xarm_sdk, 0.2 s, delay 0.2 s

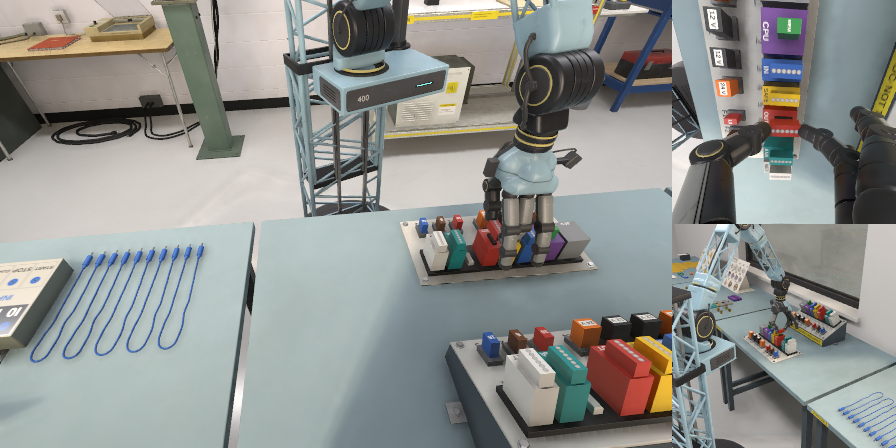R 656 -13 121, 0 -1 -100, 94 -35 0, 35, tips 0 -29 175, 30 95 176, 0 29 177, -30 96 176. Camera 964 -509 585, -67 30 -68, 44 90 -3
arm.set_servo_cartesian([655.9, -13.3, 120.6, 179.8, 0.5, 69.4])
arm.set_gripper_position(194)
arm.move_thumb(0.0, -29.1, 175.0)
arm.move_index(30.3, 94.8, 176.0)
arm.move_middle(0.0, 28.9, 177.3)
arm.move_ring(-30.3, 95.8, 175.7)

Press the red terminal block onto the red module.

arm.set_servo_cartesian([655.7, -13.4, 117.4, 179.7, 0.4, 69.5])
arm.set_gripper_position(114)
arm.move_thumb(0.0, -0.1, 163.0)
arm.move_index(30.3, 94.5, 176.2)
arm.move_middle(0.0, -16.7, 154.8)
arm.move_ring(-30.3, 95.4, 175.9)
